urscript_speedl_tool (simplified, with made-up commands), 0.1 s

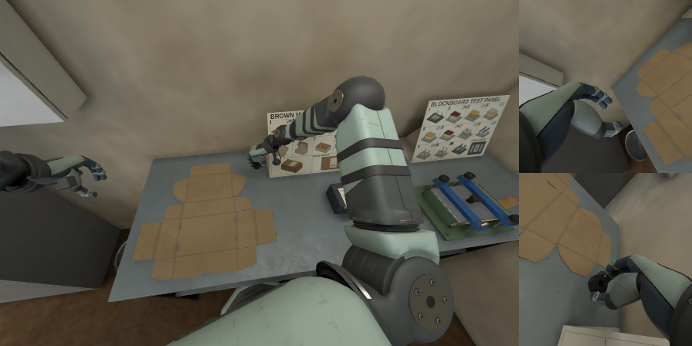R -10 574 483, 0 100 0, -96 0 29, 24, tips 12 21 104, 21 59 106, 5 57 105, -8 36 47. L -390 346 227, 0 100 0, 23 0 -97, 36, tips 12 -15 104, 20 -63 105, 6 -63 105, -8 -34 55. Base. Head -23 53. Camera 694, 0 80 60, 100 0 0

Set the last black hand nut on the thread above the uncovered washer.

right: speedl(in_tool([0.089, -0.102, -0.071, 0.02, -0.01, -1.18]), a=5)
right: rq_move(224)
right: set_thumb([0.000, 0.000, 0.000])
right: set_index([0.000, 0.000, 0.000])
right: set_middle([0.000, 0.000, 0.000])
right: set_ring([0.000, 0.000, 0.000])
left: speedl(in_tool([0.000, 0.000, 0.000, 0.00, 0.00, 0.00]), a=5)
left: rq_move(143)
left: set_thumb([0.000, 0.000, 0.000])
left: set_index([0.000, 0.000, 0.000])
left: set_middle([0.000, 0.000, 0.000])
left: set_ring([0.000, 0.000, 0.000])
set_base([0.000, 0.000, 0.00])
set_head([0.00, 0.00])
